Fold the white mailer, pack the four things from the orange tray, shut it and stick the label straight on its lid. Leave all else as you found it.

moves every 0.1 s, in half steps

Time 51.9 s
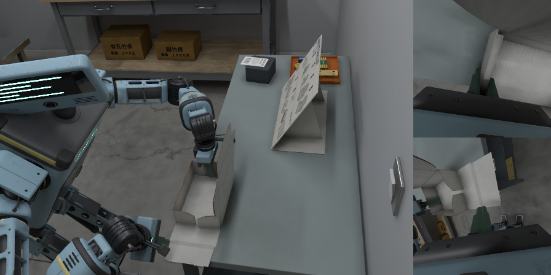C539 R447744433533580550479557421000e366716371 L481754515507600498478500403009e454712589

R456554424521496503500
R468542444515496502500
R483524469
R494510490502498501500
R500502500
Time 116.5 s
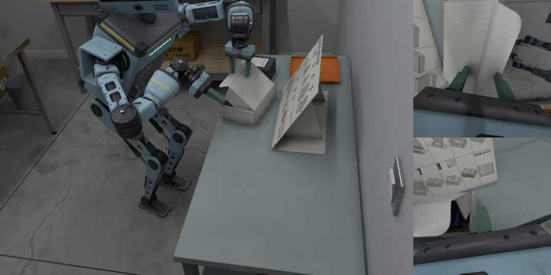C539 R496728587577556468468490406000e408712547 L513720625497600502412496547055e513680700

R541486466485428521500e422452464 L499508502495500493500
R541484469486432520500e452452479 L496510502494500487500
R546486473486436520500e480460491 L496512502493500484500
R553490484488438521500 L496512502492500486500
R562496497490438522500 L496514502492500486500
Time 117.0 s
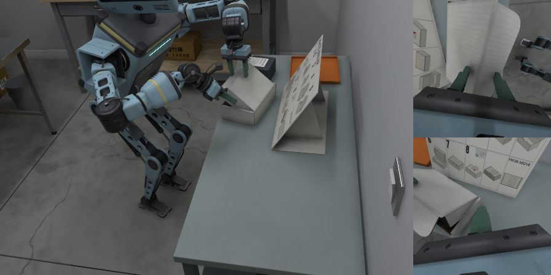C539 R508725581571570507530478407000e400701542 L512723625509599495412510547053e515680704

R572504516489440523500 L498514503494500487500
R584512542489446526500
R589520561488454528500
R582520562489462523500
R572518556491468520500
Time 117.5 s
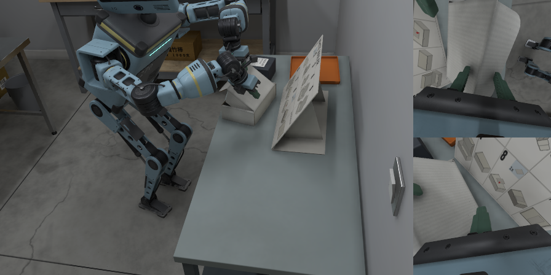C539 R530728593545586526572483432000e429697557 L511724625513599493413515547053e515680706

R564520549492472518500
R555526545493476517500
R547530543495480513500
R540534542494482510500
R527550546496490507500
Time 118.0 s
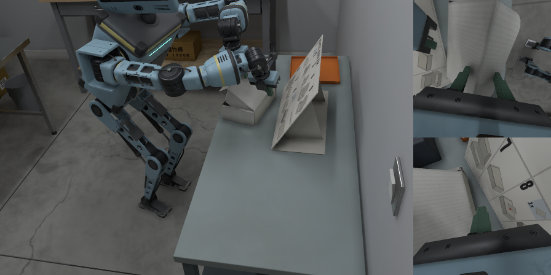C539 R543736606527592528586490450000e451696583 L512724625513599493413515547053e515680706

R513564545e515524530
R500552528
R493528517
R493512505
R497504501
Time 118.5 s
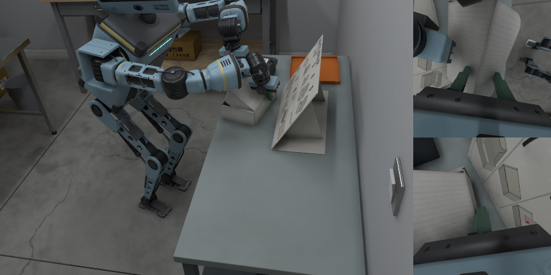C539 R543745612527592528586490449000e452700585 L512724626513599493413515547053e515680706

hold
hold
L502506497493500489500
L506508494486500476495
L508508493482500467500
L512506491479500460493
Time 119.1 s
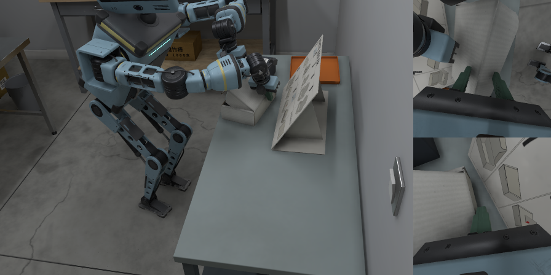C539 R543745612527592528586490449000e452700585 L512725625528595485417532545049e516680708

L514506492477500456500
L513506494476500454493
L512510495476498454495e500492504
R500504500 L508514498478498457497e499498497
L502524501480500463500
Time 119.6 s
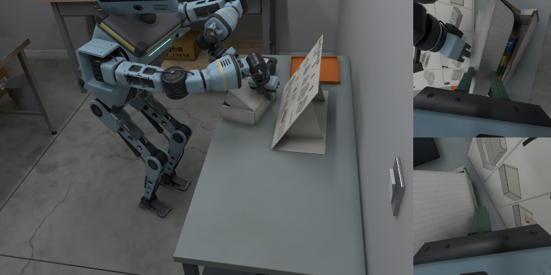C539 R543745612527592528586490449000e452700585 L514726623563570466438572533037e516678710

L495532504485500470500
L493534505493500484503
L493530505501500498507
L492522507508498514500
L490514506514498527510
